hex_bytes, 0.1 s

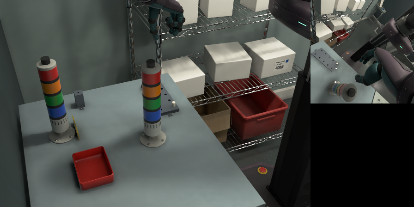R 20 477 965, 0 100 0, 83 0 55, 44, tips 15 17 124, 23 76 126, 6 76 125, -10 40 66, -22 39 60. Base. Camera 833, -1 60 80, 100 2 0

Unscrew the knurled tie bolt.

8008008008008008008988008008008008008008008008008008008008008008008D788B805
